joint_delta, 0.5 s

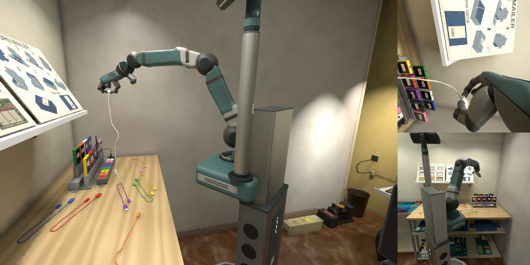R joints -24 19 74 32 -52, 681 260 484, 60 -25 -76, 45 89 6, 2, tips 20 35 106, 20 60 108, 6 45 63. Torso joints 650. Base. Camera -344 781 501, 61 -77 -20, -78 -62 3

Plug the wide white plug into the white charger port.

R594592376509496498t501513494i501487492m500500500 B500500500
